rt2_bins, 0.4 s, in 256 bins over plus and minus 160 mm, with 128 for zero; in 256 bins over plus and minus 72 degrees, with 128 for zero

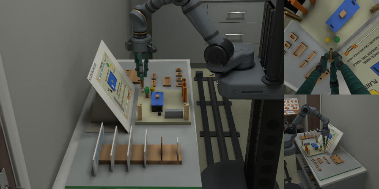R 504 -22 122, 0 0 -100, 1 100 0, 22. Base. Camera 334 1670 958, 9 -87 -48, -100 -8 -4

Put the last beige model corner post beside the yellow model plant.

0 128 129 121 128 128 131 219 128 128 128
